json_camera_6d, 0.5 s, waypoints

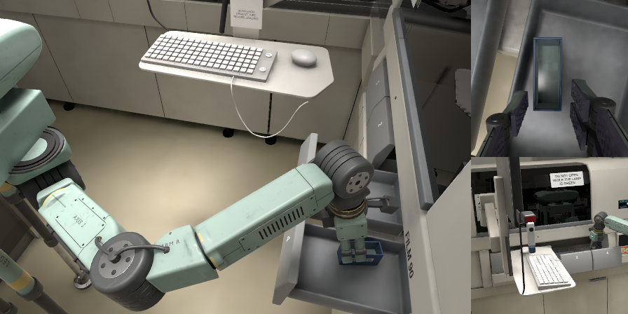R 239 179 683, 29 66 70, -3 73 -68, 45. Camera 1568, -2 -68 -73
{"arm": {"position": [0.239, 0.179, 0.683], "rotation": [0.956, -0.180, -0.231, -0.026, 0.732, -0.680], "gripper": 0.045}}

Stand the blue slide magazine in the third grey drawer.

{"arm": {"position": [0.239, 0.202, 0.707], "rotation": [0.957, -0.180, -0.229, -0.025, 0.732, -0.681], "gripper": 0.045}}
